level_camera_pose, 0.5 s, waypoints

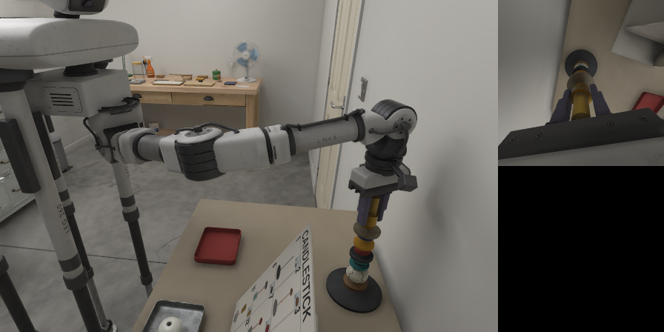R 271 387 530, 0 100 -1, -94 0 -35, 34. Base. Camera 617, 0 44 90, 100 0 0
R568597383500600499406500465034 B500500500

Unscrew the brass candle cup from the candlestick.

R568597383499600499407499464046
